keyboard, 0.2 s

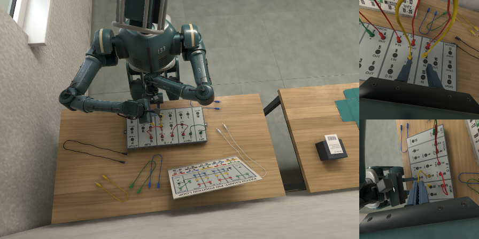R -90 978 384, 38 89 25, 16 21 -97, 3. L -98 1104 431, 6 77 -63, -100 0 -10, 38. Base. Camera 1243, 4 94 34, 100 -4 0

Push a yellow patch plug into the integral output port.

R> a7 f1 s1 z3 L> a20 r19 w1
